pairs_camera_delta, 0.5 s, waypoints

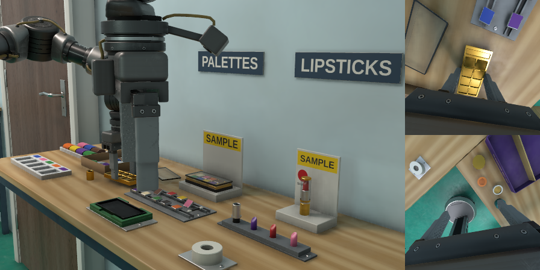R -71 31 498, 0 98 19, 29 18 -94, 110. L -218 105 1259, 0 98 18, -69 13 -71, 52. Camera 1207, 0 -98 -19

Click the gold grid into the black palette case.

R: position x=+0 y=+0 z=-1 rotation rx=+0.0 ry=+0.1 rz=+0.0 | L: position x=+11 y=-21 z=-79 rotation rx=+0.0 ry=+2.6 rz=+0.3 grip=-10
